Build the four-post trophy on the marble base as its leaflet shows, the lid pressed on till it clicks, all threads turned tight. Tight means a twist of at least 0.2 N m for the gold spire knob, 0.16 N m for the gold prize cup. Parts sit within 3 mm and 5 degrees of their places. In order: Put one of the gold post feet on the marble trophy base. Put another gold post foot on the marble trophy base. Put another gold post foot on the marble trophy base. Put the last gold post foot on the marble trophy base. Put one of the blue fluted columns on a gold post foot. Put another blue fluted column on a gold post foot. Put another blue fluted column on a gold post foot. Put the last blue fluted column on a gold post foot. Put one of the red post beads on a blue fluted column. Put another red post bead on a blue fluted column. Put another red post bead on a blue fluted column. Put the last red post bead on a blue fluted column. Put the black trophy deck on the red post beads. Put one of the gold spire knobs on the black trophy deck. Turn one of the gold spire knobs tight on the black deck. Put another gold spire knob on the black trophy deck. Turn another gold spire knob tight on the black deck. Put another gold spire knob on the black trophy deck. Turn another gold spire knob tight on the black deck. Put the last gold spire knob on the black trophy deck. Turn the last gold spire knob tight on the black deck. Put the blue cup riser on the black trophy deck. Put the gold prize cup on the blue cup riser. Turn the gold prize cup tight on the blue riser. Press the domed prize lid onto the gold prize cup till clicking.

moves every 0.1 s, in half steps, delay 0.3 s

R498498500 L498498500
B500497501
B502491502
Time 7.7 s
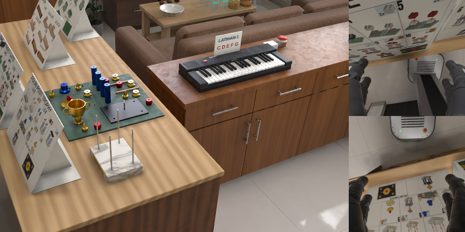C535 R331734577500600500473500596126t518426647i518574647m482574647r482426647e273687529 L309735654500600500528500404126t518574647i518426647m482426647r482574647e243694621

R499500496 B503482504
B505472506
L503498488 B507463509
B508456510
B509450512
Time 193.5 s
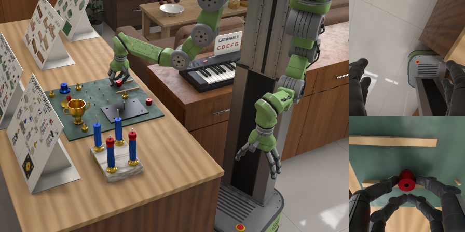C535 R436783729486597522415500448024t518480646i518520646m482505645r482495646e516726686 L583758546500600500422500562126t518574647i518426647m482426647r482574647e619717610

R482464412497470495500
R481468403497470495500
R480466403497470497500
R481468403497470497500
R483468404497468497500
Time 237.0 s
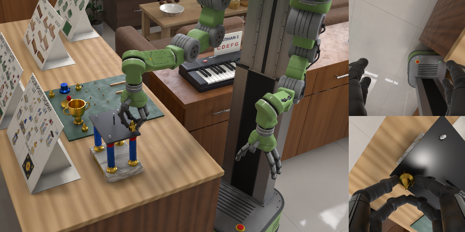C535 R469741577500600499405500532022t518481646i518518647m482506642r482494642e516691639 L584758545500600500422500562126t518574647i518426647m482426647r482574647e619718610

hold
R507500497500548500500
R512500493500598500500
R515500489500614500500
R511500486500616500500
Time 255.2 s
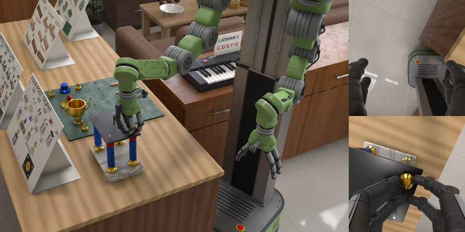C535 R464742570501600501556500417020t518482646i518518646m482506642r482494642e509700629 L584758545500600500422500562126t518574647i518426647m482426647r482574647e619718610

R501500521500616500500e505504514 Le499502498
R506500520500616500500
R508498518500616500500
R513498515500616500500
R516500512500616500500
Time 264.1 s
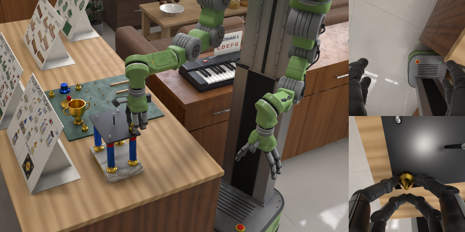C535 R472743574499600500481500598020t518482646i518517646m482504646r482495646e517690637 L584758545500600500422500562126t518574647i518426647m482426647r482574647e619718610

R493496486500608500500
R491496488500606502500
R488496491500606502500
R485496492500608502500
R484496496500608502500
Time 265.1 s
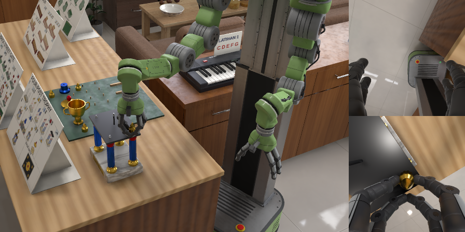C535 R467743568501600502596499471020t519482646i518518646m482504646r482495646e510697629 L584758545500600500422500562126t518574647i518426647m482426647r482574647e619718610

R488496516500608500500
R492496517500604500500
R496496516500584500500
R497496512500560500500
R498496510502550500500
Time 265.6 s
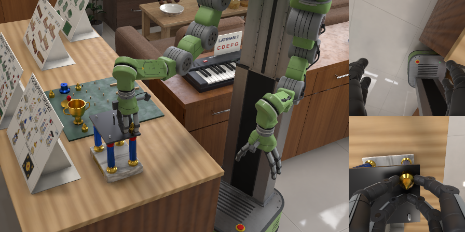C535 R464743572501600500526500403020t519482646i518517646m482504646r482495646e508702630 L584758545500600500422500562126t518574647i518426647m482426647r482574647e619718610

R500496510502548500500
R500496510500548500500
R500496510500550500500
R502496511500550500500
R502496509500546500500
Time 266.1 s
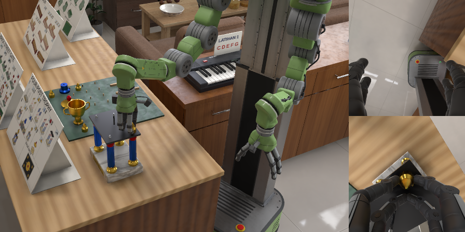C535 R464743574501600500475500403020t518482646i518517646m482504646r482495646e509704631 L584759545500600500422500562126t518574647i518426647m482426647r482574647e619718610

R501496506500534500500
R501496506500524500500
R501496506500518500500
R501496504500516500500
R501496506500518500500
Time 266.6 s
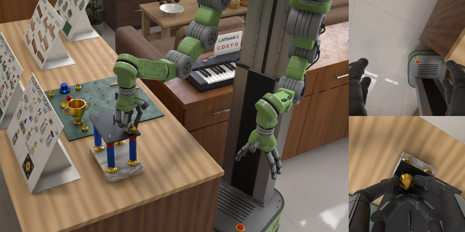C535 R465743575501600499443500418020t518482646i518517646m482504646r482495646e509706632 L584758545500600500422500562126t518574647i518426647m482426647r482574647e619718610

R501496506500518500500
R501496504500516500500
R501496504500516500500
R501496504500516500500
R501496504500516500500
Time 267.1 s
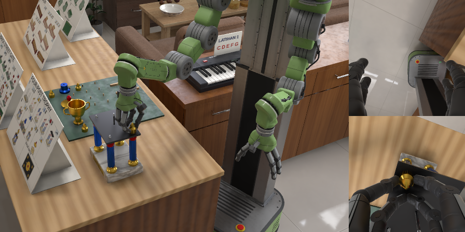C535 R465743576501600499431500428020t518482646i518517646m482504646r482495646e510707633 L584759545500600500422500562126t518574647i518426647m482426647r482574647e619718610

R501496506500518500500
R501496506498520500500
R503498507498530500500
R504496507500540500500
R504496507500536500500
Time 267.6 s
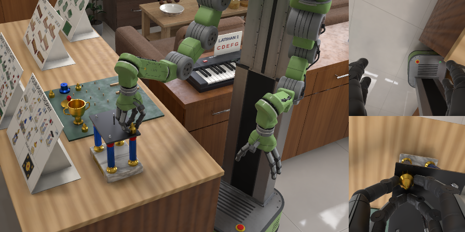C535 R465743576501600499420500440020t518481646i518517646m482504646r482495646e510708633 L584759545500600500422500562126t518574647i518426647m482426647r482574647e619718610

R500498508500524500500i499464478
R500498510500518500500i499464479
R500496510500518500500
R500498510500518500500
R501498513500516500500
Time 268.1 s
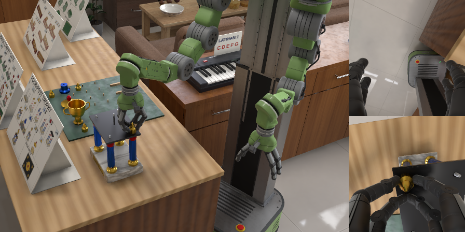C535 R467743576501600498407500463018t518482646i518517646m482504646r482495646e511709634 L584759545500600500422500562126t518574647i518426647m482426647r482574647e619718610

R499498512
Ri499464479
Ri499465479
Ri499464479
R501498504i499464479
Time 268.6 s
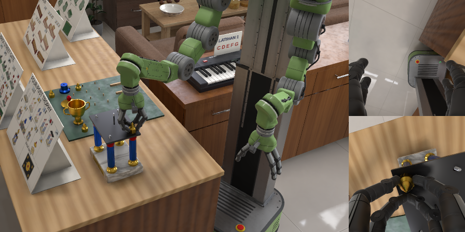C535 R467743576501600498404500473018t518483645i518516646m482504646r482495646e511708634 L584759545500600500422500562126t518574647i518426647m482426647r482574647e619718610

Ri499464479
Ri499465479
Rt501523489i499464479
R501498502i498464479
Ri498464479
Ri500465479m500464473r500536474
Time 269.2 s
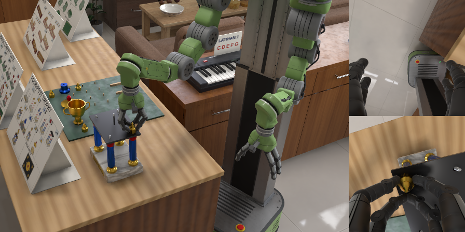C535 R467743576501600498404500473018t518483645i518516646m482504646r482495646e511708634 L584759545500600500422500562126t518574647i518426647m482426647r482574647e619718610

Rr500535474
Ri500466480m500467475r500533476
Rt500511496i500482493m500484491r500516491
Rt500499500i500499500m500503500r500497500
Ri500501500m500505500r500495500
Rt500499500i500501500m500505500r500494500
Rt500498499i500501499m500505500r500495500
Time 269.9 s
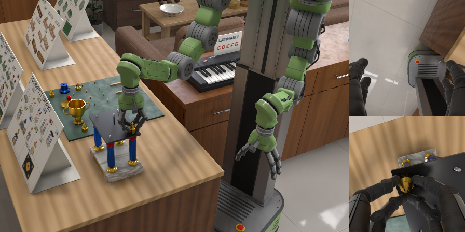C535 R467743576501600499404500473019t518482646i518517646m482505646r482494646e511708633 L584758545500600500422500562126t518574647i518426647m482426647r482574647e619718610

Rt500497499i500502499r500496500
Rt500490500i500509499m500513500r500487500
Rt500489501i500514500m500519500r500482500
Rt500492501i500511500
Rt500498501i500504501m500510500
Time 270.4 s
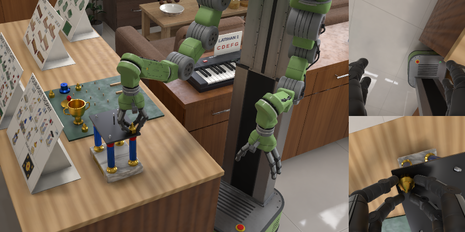C535 R467743576501600499404500473028t518477645i518521646m482513646r482486646e511708633 L584758545500600500422500562126t518574647i518426647m482426647r482574647e619718610

Rt500502501i500498501m500503500r500497501
Rt500503500
Rt500502500r500501500
hold
Rm500499500
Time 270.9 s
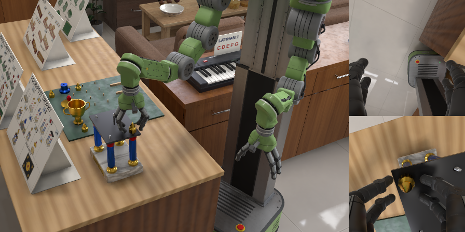C535 R467743576501600499404500473041t518471647i518529647m482529646r482471647e511708633 L584758545500600500422500562126t518574647i518426647m482426647r482574647e619718610

hold
hold
R501498504
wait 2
R501494502
R499470506
R497444512500494500500
R496424518500476500500
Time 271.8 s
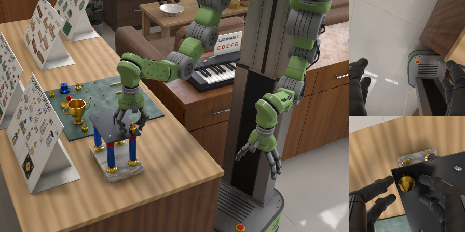C535 R467743576501600498404500473040t518472647i518528647m482528646r482472646e511708634 L584758545500600500422500562126t518574647i518426647m482426647r482574647e619718610

R492420525501456502500
R489448538501440502500
R484484552500432500500
R482502559500428500500
R482504558502426500500
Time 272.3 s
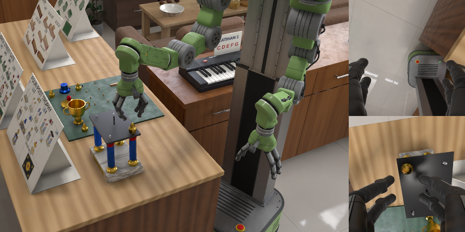C535 R465726580500600499413499451040t518472647i518528647m482528646r482472646e512692637 L584758545500600500422500562126t518574647i518426647m482426647r482574647e619718610

R481506555502426500500
R480508551500428500500
R479510546500428500500
R475510544501426502500
R472512541501426502500e498480518 Le500502498
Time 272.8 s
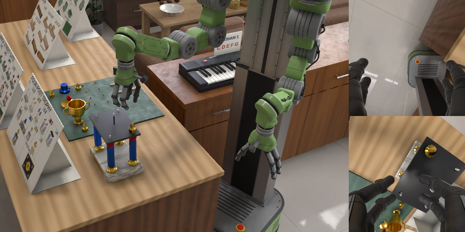C535 R460727596500600499464499407040t518472647i518528647m482528646r482472646e513690647 L584758545500600500422500562126t518574647i518426647m482426647r482574647e619718610

R471512536502426500500e492484515
R469514536500428500500e489490510 Le499502498
R466516533500428502500e486498509
R464516531500426502500
R462518530501426502500
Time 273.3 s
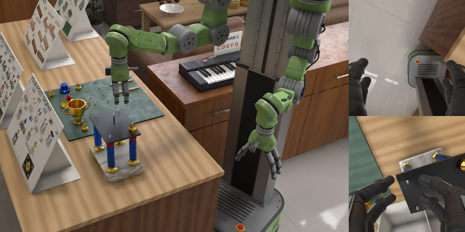C535 R452731607501600499534499406040t518472647i518528647m482528646r482472646e512687652 L584759545500600500422500562126t518574647i518426647m482426647r482574647e619719610

R458520529501426502500
R456522529500426500500
R454524528500428502500
R450526527500428502500
R447528527500426502500e461504499
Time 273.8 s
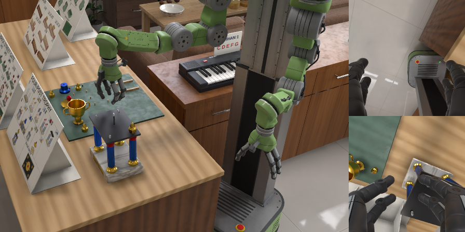C535 R441736615501600500587499450040t518472647i518528647m482528646r482472646e506685653 L584758545500600500422500562126t518574647i518426647m482426647r482574647e619719610

R443530526500426502500e457504500
R440532527500428502500e455508500 Le499500498
R438532527499428504500
R445548524500434502500
R456566523500446502500
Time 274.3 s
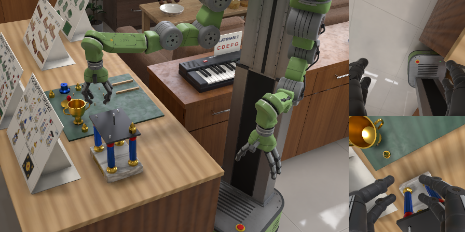C535 R426745622501600500598499518040t518472647i518528647m482528646r482472646e494685654 L584758545500600500422500562126t518574647i518426647m482426647r482574647e619719610

R474584514499466504500
R488592506499486504500
R498578501499496504500
R502556500
R504530499e502524500 Le499498498
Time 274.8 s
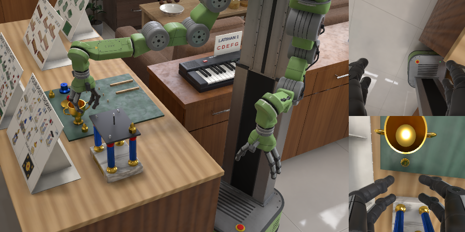C535 R414763627501600500579499562040t518472647i518528647m482528646r482472646e484689653 L583758545500600500422500562126t518574647i518426647m482426647r482574647e619719610

hold
hold
R504498501
hold
R502502500
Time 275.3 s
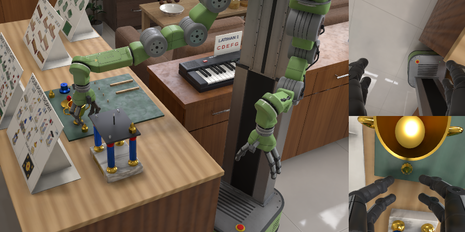C535 R414773627500600500578500562040t518472647i518528647m482528646r482472646e484693653 L583758546500600500422500562126t518574647i518426647m482426647r482574647e619719610

R499522504
R499544506t500502500i500498500m500498500r500502500
R499550506t500504499i500494499m500495499r500505499
R499548504t500502500i500498500m500498500r500502500
R501540502t500504499i500494499m500495499r500505499
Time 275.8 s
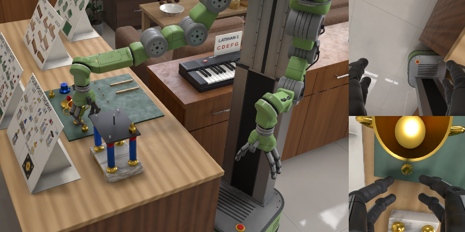C535 R413777628500600500578500562040t518472647i518528647m482528646r482472646e483695653 L584758545500600500422500562126t518574647i518426647m482426647r482574647e619719610

R502528500t500499501i500502501m500501501r500499501
R502512500i500502500
hold
Rm500501500
Rt500504500i500497500m500497500r500503500
